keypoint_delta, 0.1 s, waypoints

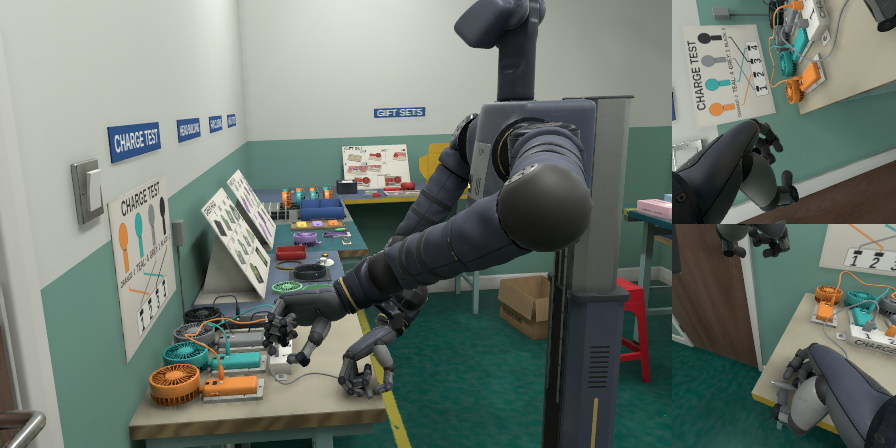R 44 524 909, 5 85 -53, -99 0 -10, 7, tips 17 31 106, 18 63 108, 6 43 74, -10 40 66, -21 39 59. L -102 378 776, -56 58 -59, 73 0 -69, 17, tips 17 -24 106, 17 -69 108, 7 -44 74, -10 -40 66, -21 -39 59. Base. Camera 521, -1 21 98, 100 3 0

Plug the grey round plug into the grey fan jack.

R500502499496500502505500502t500504500i500495500m500500499r500500500l500500499 L501500501495500503502500497t500500500i500500500m500500499r500500499l500500500
